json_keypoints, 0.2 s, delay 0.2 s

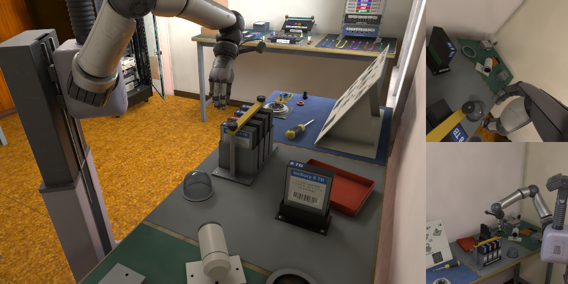R 404 -213 241, 0 0 -100, -50 -87 0, 36, tips 13 15 104, 20 63 105, 5 63 105, -8 34 56. Base. Camera 264 -955 554, 12 86 -50, 99 -16 -3
{"arm": {"points": [404.8, -213.0, 361.1, 418.4, -188.5, 241.1, 390.5, -236.8, 241.0], "thumb": [12.6, 15.0, 104.3], "index": [19.7, 63.2, 105.4], "middle": [5.3, 63.4, 105.0], "ring": [-8.4, 34.0, 55.6]}, "base": [0.0, 0.0, 0.000]}

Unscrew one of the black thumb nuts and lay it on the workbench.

{"arm": {"points": [403.9, -212.2, 361.5, 417.9, -187.5, 241.6, 389.6, -236.2, 241.5], "thumb": [12.7, 14.7, 104.4], "index": [19.7, 63.3, 105.5], "middle": [5.1, 64.1, 104.8], "ring": [-8.4, 34.0, 56.1]}, "base": [20.3, -27.3, 0.030]}
